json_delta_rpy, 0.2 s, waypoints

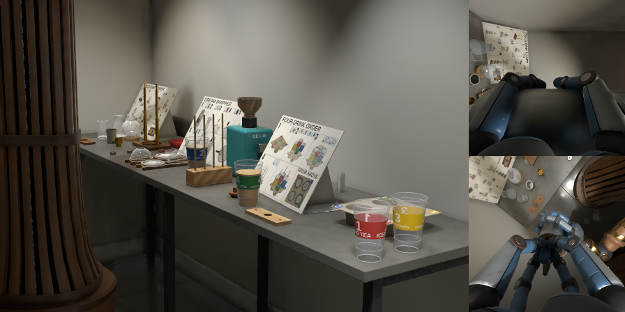R 517 18 592, 18 -2 -98, -41 91 -9, 12, tips 0 -16 178, 15 -1 179, 0 16 179, -18 0 178. L 568 3 422, 70 -71 2, 50 50 71, 35, tips 0 32 175, 21 6 170, -5 -23 170, -22 -8 170. Base. Camera -2753 -670 604, 98 -5 -19, -4 -100 1

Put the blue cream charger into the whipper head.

{"right": {"position": {"x": -0.8, "y": -0.8, "z": 0.2}, "rotation": {"roll": 0.1, "pitch": -0.1, "yaw": 0.0}, "grip": 0.00, "thumb": {"thumb_x": 0.0, "thumb_y": 10.1, "thumb_z": -5.2}, "index": {"index_x": -13.1, "index_y": 0.2, "index_z": -7.1}, "middle": {"middle_x": 0.7, "middle_y": -14.8, "middle_z": -8.8}, "ring": {"ring_x": 12.8, "ring_y": -0.8, "ring_z": -6.9}}, "left": {"position": {"x": -0.9, "y": -1.2, "z": 1.3}, "rotation": {"roll": 0.4, "pitch": 0.3, "yaw": 0.0}, "grip": 0.10, "thumb": {"thumb_x": 0.0, "thumb_y": -19.3, "thumb_z": -9.0}, "index": {"index_x": -17.0, "index_y": -9.9, "index_z": -8.0}, "middle": {"middle_x": 7.9, "middle_y": 18.9, "middle_z": -8.9}, "ring": {"ring_x": 18.0, "ring_y": 10.8, "ring_z": -8.0}}, "base": {"forward": 0.0, "left": -0.1, "turn_left": 0.0}}
